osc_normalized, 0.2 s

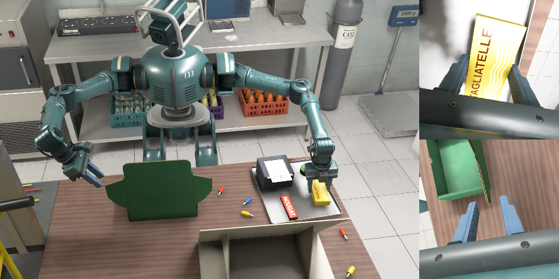R 594 -238 236, -2 52 -85, 100 2 -1, 32. L 498 535 40, 0 10 -99, 4 99 10, 56. Base. Camera 1486 67 1132, -77 4 -64, 6 100 0

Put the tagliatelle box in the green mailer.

[0.000, 0.000, 0.000, 0.000, 0.000, 0.000, 0.43, 0.001, -0.003, 0.261, 0.000, 0.000, 0.000, 0.01, 0.000, 0.000, 0.000]
